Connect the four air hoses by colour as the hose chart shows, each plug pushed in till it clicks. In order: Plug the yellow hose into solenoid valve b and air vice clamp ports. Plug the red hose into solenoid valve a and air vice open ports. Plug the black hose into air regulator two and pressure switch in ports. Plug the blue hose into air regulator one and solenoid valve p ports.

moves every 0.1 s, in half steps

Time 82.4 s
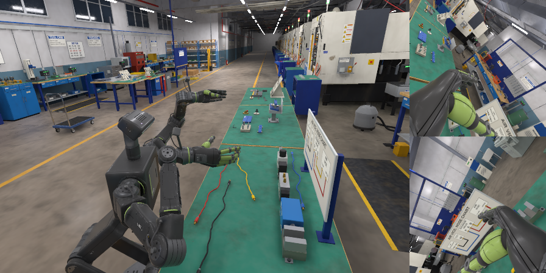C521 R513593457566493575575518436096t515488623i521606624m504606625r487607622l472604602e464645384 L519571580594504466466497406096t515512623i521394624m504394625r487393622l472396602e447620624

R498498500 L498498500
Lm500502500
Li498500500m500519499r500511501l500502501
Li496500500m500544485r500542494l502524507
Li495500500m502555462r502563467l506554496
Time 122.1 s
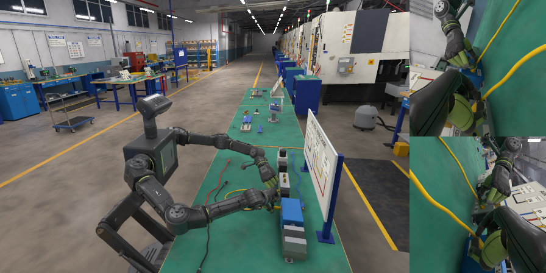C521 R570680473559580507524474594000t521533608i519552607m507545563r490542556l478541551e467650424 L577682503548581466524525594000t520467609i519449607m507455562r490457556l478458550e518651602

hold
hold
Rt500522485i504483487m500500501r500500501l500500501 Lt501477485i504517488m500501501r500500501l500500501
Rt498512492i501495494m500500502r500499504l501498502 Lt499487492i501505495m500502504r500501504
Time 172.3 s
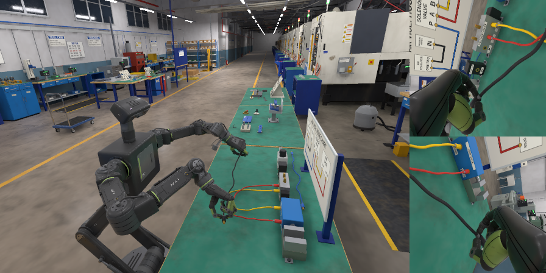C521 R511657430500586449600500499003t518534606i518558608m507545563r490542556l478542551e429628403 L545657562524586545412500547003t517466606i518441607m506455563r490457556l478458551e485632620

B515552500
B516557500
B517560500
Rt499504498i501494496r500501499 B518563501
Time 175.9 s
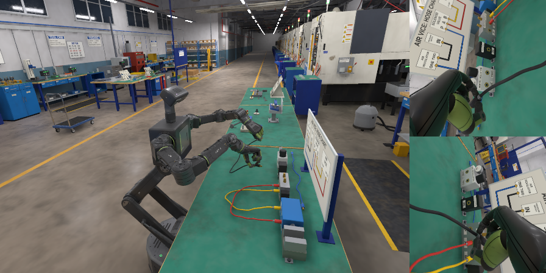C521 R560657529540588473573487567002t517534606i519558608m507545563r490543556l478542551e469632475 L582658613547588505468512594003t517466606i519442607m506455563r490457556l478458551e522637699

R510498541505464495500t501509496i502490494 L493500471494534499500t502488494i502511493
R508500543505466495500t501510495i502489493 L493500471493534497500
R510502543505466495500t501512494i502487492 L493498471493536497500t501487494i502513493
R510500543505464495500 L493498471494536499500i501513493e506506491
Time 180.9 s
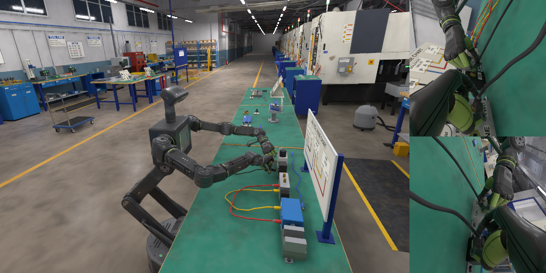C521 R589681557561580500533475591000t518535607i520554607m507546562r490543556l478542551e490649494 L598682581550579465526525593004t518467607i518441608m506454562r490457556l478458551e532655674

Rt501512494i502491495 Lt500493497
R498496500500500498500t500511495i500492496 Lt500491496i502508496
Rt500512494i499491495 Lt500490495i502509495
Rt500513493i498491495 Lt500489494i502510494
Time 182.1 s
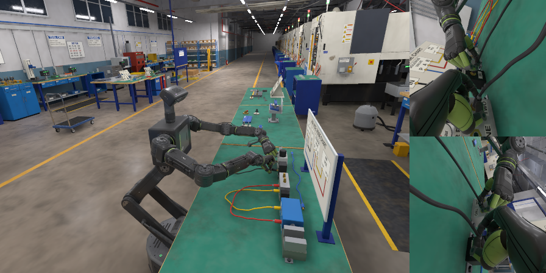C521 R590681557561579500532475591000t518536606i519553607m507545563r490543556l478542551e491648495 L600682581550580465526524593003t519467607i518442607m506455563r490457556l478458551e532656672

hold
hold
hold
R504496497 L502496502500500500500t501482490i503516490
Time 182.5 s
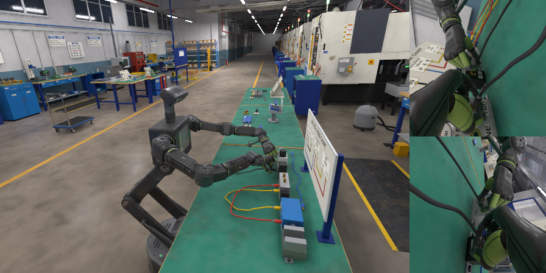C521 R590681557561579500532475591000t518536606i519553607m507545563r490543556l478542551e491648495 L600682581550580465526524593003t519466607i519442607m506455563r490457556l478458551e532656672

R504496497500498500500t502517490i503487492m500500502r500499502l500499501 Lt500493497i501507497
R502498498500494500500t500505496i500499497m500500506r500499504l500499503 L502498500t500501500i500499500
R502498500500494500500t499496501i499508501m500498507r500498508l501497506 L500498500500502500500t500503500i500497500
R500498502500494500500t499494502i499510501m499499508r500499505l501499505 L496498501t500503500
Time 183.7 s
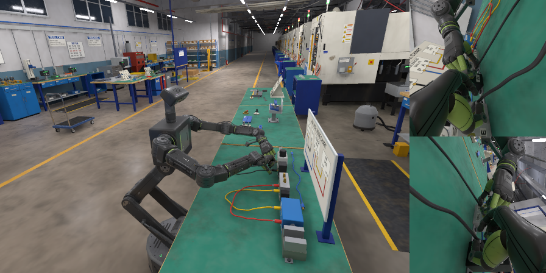C521 R589681558558581507523475594009t517529606i518564608m506543574r490541566l479539560e492650496 L596682581547581466524525594007t518469607i518437608m506457570r490459562l479460556e531654675

Lm500500504l500500503
Rt500501500i500495500 Lt499495499i500505500m500500504r500500503l500500503
R498496498t500499500 L500498500
R499496496i500495500 Lt500497500i501505500
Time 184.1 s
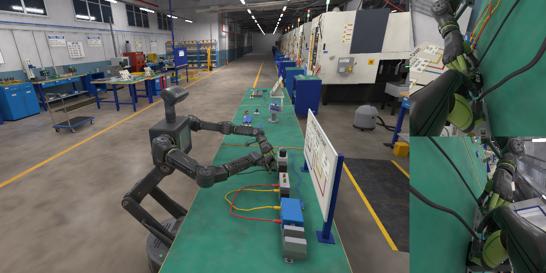C521 R589681558558581507523475594007t517530606i518560608m506543574r490541566l479539560e492650496 L596683582547581466524525594002t517466606i518441608m506457574r490459565l479461559e531655675

R499498496i500495500 L500496500t500502500i501505500
Ri501495500 Li501505500
Ri501495500 L500498498i500505500
R500498500i501495499 Lt500500499i500501500
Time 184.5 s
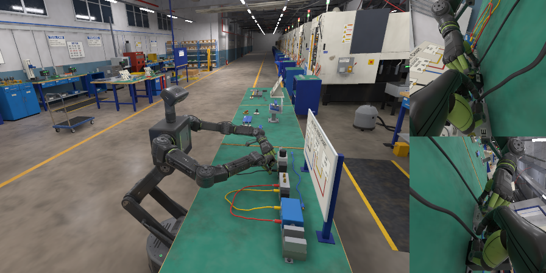C521 R589681558558581507523475594004t517529606i519554608m506543574r490541566l479539560e492650496 L596682581547581466525525594002t517468606i519447608m506457575r490459566l479461559e531655675

Rt500503499i500498498m500501500 Lt501492497i501505497m500500498r500500499l500500499
Rt501511496i501493495m500500498r500500498l500500498 Lt502485493i503511492m500500497r500500497l500500497
Rt502517492i503487491m500500497r500500497l500500497 Lt502481490i503516488m500500497l501500497
R500496500t503521489i504483488m500500497 L500496500t502480489i504517488m500500497r500500497
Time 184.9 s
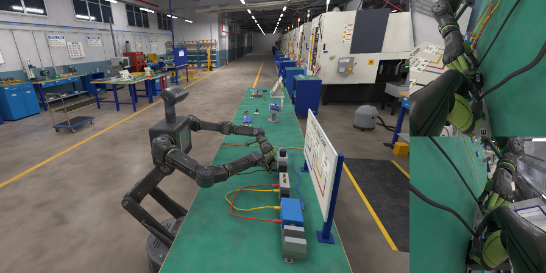C521 R590681557558581507523475594000t518533606i519553607m506543572r490541564l479539557e492650496 L596683581547581466525525594000t518466606i519446608m506457572r490459563l479461557e532655675

R506496497t502521487i504481486m500500497r500500497l501500497 L506496501t502480488i504518487m500500497r500500497l501499498
R511496494t502521487m500500497r500500497 L512496500t502479487i504519486m500500497l500500498
R517496491i504481486m500500497l501501498 L520496500t503478486i505520485m500500497r499500497l500500498
R522496488t501521486m500500497r500500497l500500498 L526496499m500500497l500500498
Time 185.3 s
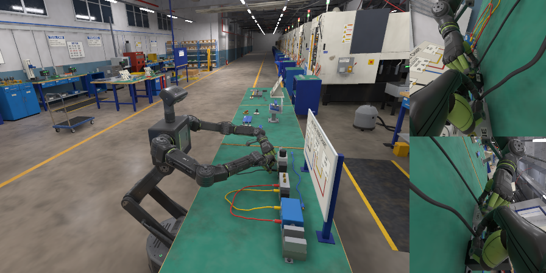C521 R590681558557582508523475594000t520535606i520552607m506543568r490540561l479540555e493651498 L597682581547582466525525594000t519466607i519446608m506457568r490459560l479460554e532655673

R525496483 L531496500m500500497r500499497l500499498
R529496480i504480486m500500497r500501497l500500498 L533496502
L531498502m500500497r500499498l500499498
Rt499520488m500500497r500501498l500501498
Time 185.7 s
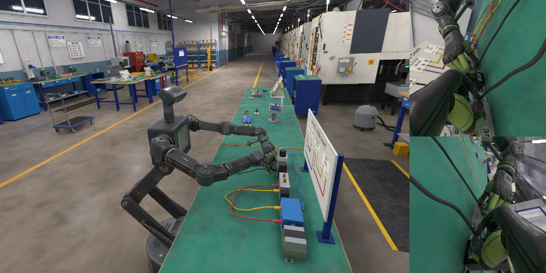C521 R591681557557582508522475594000t521535605i519553607m506543565r490541558l479540553e494651499 L598682581546582466526525593000t520465607i519447608m506457564r490459557l478459552e533655671

hold
Lm500498499r500499499l500499499
Rm500501499r500501499l500501499 L523500504
R519500484 L517500503
R512500490 L509500504
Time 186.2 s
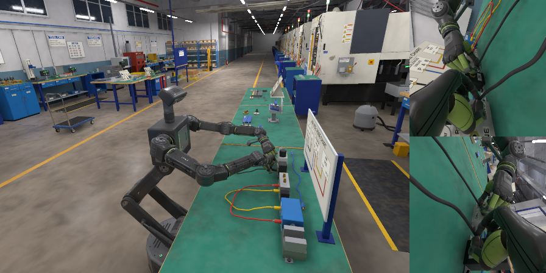C521 R591681557557581508522475594000t521535605i519553607m506544563r490542556l478541551e494651499 L598682581547581466526525594000t520465607i519447608m506455563r490458556l478458551e533655671

R505502493 L503502504
R501500496 L496502503
R499500496 L494502503
R498500498 L492502501
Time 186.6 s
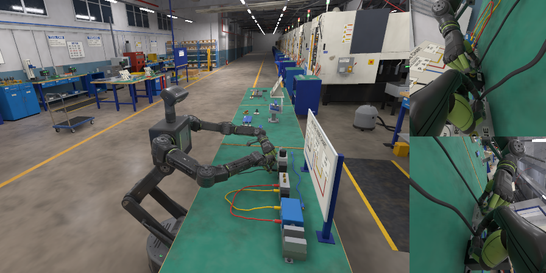C521 R590681557558581507523475594000t521535606i519552608m506544563r490542556l478542551e493651497 L598682581547581466525525594000t519465607i519446608m506455563r490458556l478458551e532655673

hold
Lt501477484i505521484r499499500
Rt500521487i505479484m500501500r499501499
hold
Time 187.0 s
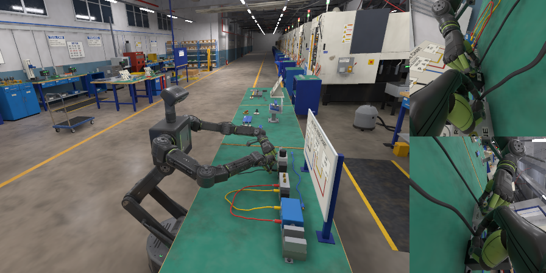C521 R590681557558581507523475594000t521535606i519552608m506545563r490543556l478542551e492651497 L597682581547581466525525594000t519465607i519447609m506455563r490457556l478458551e532655674

R498498498
R493498495
R489500494
hold
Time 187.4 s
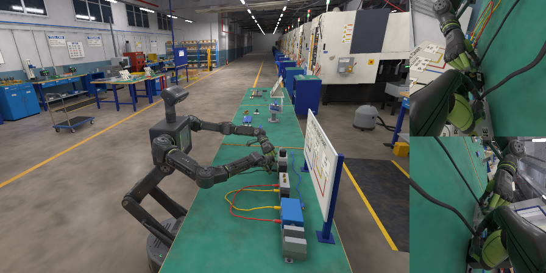C521 R589682557558581507523475594000t520536606i519552609m506545563r490543556l478542551e491651496 L597682581547581466525525594000t518465607i519447609m506455563r489457556l478458551e532655674

hold
R500496498
R506496497
R511494494
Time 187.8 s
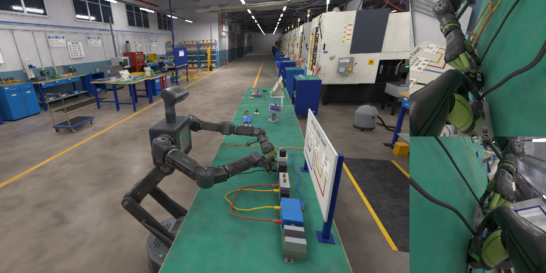C521 R589682557557582507523475594000t520536606i519552609m506545563r490543556l478542551e492651496 L597682581547581466525525594000t517465607i519447609m506455563r489457556l478458551e532655674

R514494489
R518494487
R520494486
R521492484
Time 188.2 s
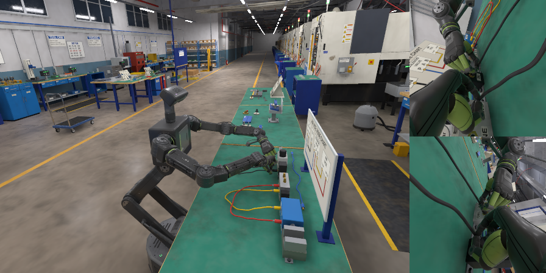C521 R590682556557582508522475594000t521536605i519552609m506545563r490543556l478542551e492651498 L597682581547581466524525594000t517465607i519447609m506455563r489457556l478458551e532655674

R521492484e510492508
R521492484
hold
R514496487 Lt504477484i505522482
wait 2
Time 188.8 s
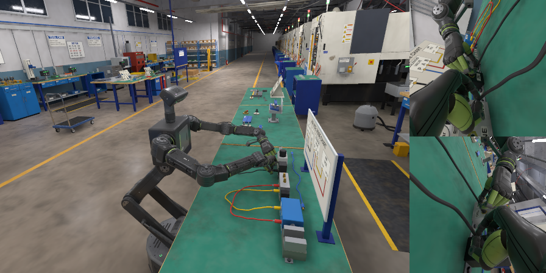C521 R591681556557582508522475594000t521536605i519552608m506545563r490543556l478542551e493651498 L597682581547581466524525594000t517465607i519447609m506455563r489457556l478458551e532655674

R508496490
R503498493
R497498496
R492498499 Lt504478486i505520484
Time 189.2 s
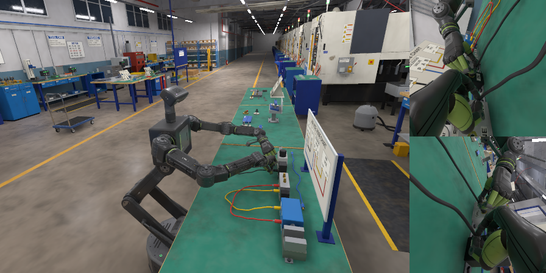C521 R591681556558581507523475594000t521536606i519552609m506545563r490543556l478542551e493650497 L597682581547581466525525594000t517465607i519447609m506455563r489457556l478458551e532655674

R492500501 Lt503482490i504517488m500500499r500499499
R490500502 Lt502487493i503513491l500500499
R492498501 Li503512492
Lt502487493
Rt500521486i505479482 Ll501500501
hold
Lm500500501r500501500l500500501
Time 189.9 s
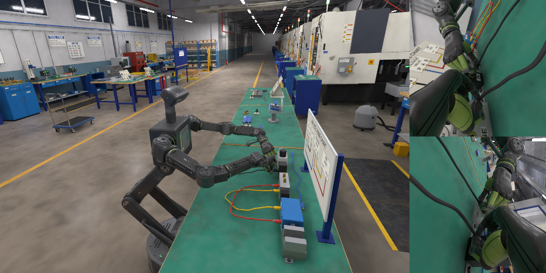C521 R591681556558581507523475594000t520537606i519552609m506545563r490543556l478542551e492650496 L597683581547581466525525594000t517465607i519447609m506455562r490456555l478458551e532655674

Rt499514491i503486488m500500502r500499502l500499501 Lt501492496i501506495m500501503r500501502l500501501
Rt498501497i500502496m500499507r500498506l501498505 Lt501501498i500494497m500501504r500501504l501502505
Rt497491500i498514499r500499506l501498508 Lt501507499i499487498m500501510r500502509l501502505
Rt497491499i498516499m500499508r500499508 Lt500509500i498486499m500501506r500502505
Rt498489502i498513501r500499505 Lt500509502r500501503
